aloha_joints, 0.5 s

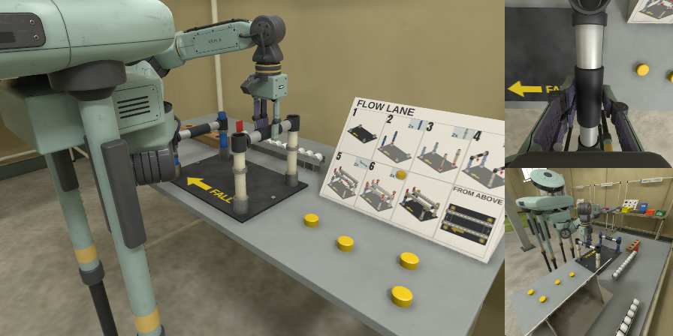R joints -62 112 61 123 -124 -100 -69, 555 -47 205, 0 0 -100, -2 -100 0, 33. Torso joints 602. Base. Camera -75 -603 485, 65 64 -42, 69 -72 -2
[-1.079, 1.958, 1.072, 2.150, -2.173, -1.738, -1.200, 0.28, 0.602, 0.000, 0.000, 0.000]

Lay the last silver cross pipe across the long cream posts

[-1.083, 1.904, 1.158, 2.232, -2.087, -1.670, -1.223, 0.00, 0.602, 0.000, 0.000, 0.000]
